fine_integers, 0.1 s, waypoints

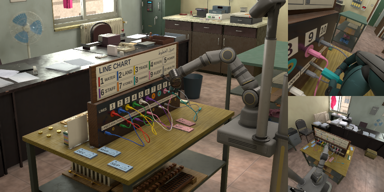R 568 46 172, 45 -1 -90, -1 -100 0, 2, tips 16 28 90, 15 48 91, 6 37 53. Base. Camera -736 1932 942, 60 -74 -32, -78 -63 -1
56848,4567,17156,30534,-189,7185,199,1567,2830,8979,1547,4840,9111,558,3739,5308,0,0,0

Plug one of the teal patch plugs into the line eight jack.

57394,5112,16459,30521,-195,7252,0,1883,5237,7379,2139,2449,6970,559,3691,5338,12,-40,0
